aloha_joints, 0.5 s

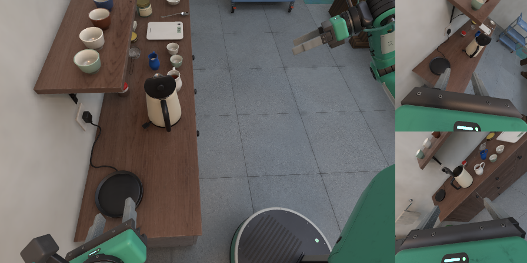R joints 61 59 -20 125 -95 85 48, 535 -264 448, 62 49 -61, 28 -87 -40, 110. L joints 48 67 -5 114 -89 87 19, 548 399 447, 64 -42 -64, -37 -90 23, 53. Torso joints 658. Camera 390 357 885, 32 -39 -86, -74 -67 2
[0.846, 1.175, -0.088, 1.988, -1.548, 1.527, 0.340, 0.48, 1.071, 1.025, -0.350, 2.176, -1.652, 1.491, 0.838, 1.00, 0.658]

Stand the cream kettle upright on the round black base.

[1.029, 0.934, -0.418, 2.060, -2.020, 1.575, 0.747, 0.48, 1.071, 1.025, -0.350, 2.177, -1.651, 1.491, 0.840, 1.00, 0.658]
